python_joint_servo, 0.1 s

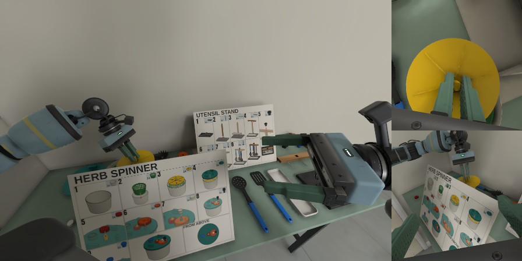R joints 74 26 -22 121 -82 75 -22, 426 -34 347, -2 96 -28, 100 3 5, 110. L joints 79 74 -44 101 -73 89 -64, 460 388 168, 2 -45 -89, -100 -4 0, 11. Torso joints 402. Base. Head 21 34. Camera 198 32 545, 77 30 -56, 36 -93 0
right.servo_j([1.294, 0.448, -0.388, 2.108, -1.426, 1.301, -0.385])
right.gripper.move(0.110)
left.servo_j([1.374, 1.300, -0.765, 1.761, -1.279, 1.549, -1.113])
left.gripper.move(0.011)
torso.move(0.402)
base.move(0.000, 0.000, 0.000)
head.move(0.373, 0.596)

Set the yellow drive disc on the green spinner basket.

left.servo_j([1.290, 1.408, -0.759, 1.743, -1.221, 1.506, -1.247])
left.gripper.move(0.000)
